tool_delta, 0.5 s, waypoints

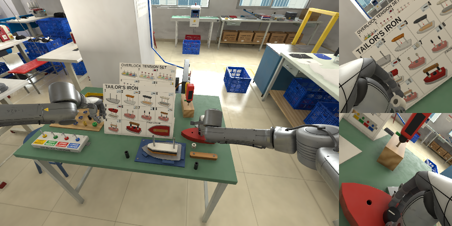R 187 646 594, 0 100 0, 11 0 99, 24, tips 15 30 134, 26 70 135, 6 70 135, -11 44 66. L -337 492 540, 0 100 0, -14 0 -99, 15, tips 16 -34 134, 26 -64 135, 6 -65 135, -11 -47 60. Base. Head 8 40. Camera 694, 0 65 76, 100 0 0

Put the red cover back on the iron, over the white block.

R500500428500500500485t502527490i498486496m500486495r500501495 L500500500500500500486t499479493i498509497m500512495r500501500 B500500500
